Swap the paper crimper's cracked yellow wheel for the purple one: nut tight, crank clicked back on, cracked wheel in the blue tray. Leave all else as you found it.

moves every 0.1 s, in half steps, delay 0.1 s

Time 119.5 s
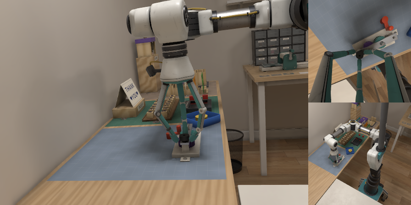C514 R512560414501600501588499547031t500478699i518512699m481510699e529491501

R501498497500400500500t500504500
R502498499500436500500t500504500i496497500m504498500
R501498497500468500500t500504500i501500500m500501500
R501500497500512500500t500503499i496497498m505498498
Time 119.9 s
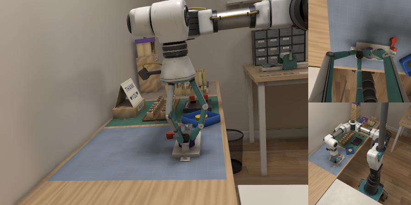C514 R512560414500600501552499585023t500482700i515509700m483509700e529490500

R501500497500552500500t500508497i489493496m512494496
R502500499500578500500t500512495i482490493m518490493
R502498499500592500500m517489493
R502498499500594500500t500509497i484495495m513489495
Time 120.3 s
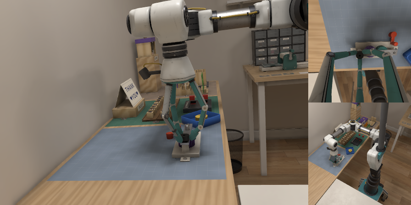C514 R512561414501600501572499570020t500484698i516506699m486510699e529491500

R502498499500592500500t500507498i484500496m510489496
R501498497500566500500t500509497i481500495m510486495
R501498497500540500500t500511497i479501494m510483494
Rt500512496m510480493
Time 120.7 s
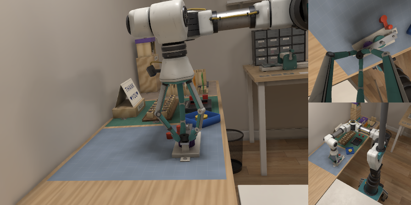C514 R512561414501600501595499532020t500484698i515504699m488513699e529491501

Ri480503494m510479493
Ri480504494m509478493
Ri480505494
R503496495t500506498i491501498m506491497
Rt500499500i500499500m501500500
R503494495i501500500m499500500
Rt500499500i501501500m498500500
